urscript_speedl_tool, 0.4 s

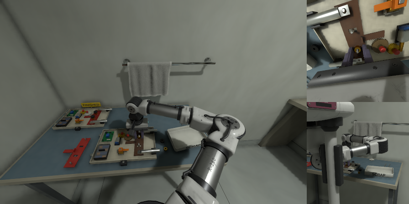R -84 500 383, 1 100 0, -100 1 -8, 28. Base. Camera 519, 0 56 83, 100 0 0

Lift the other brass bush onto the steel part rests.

speedl(in_tool([0.000, 0.000, 0.001, 0.00, 0.00, 0.00]), a=5)
rq_move(249)
set_base([0.000, 0.000, 0.000])
